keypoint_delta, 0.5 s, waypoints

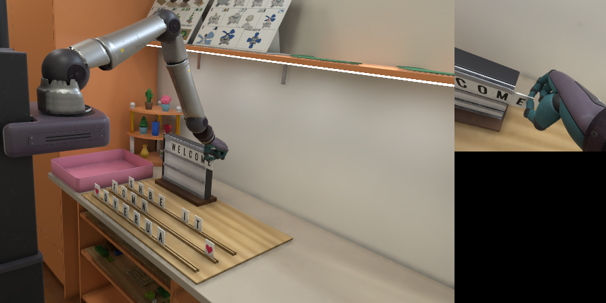R -18 483 1498, -8 96 27, 81 -10 58, 0, tips 17 38 106, 19 52 108, 6 45 63, -10 43 56, -22 42 51. Base. Camera 696, 2 28 96, 100 -8 0

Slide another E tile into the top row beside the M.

R477500525t502515491i503485489m500499501r500500500l500500500 B500500500
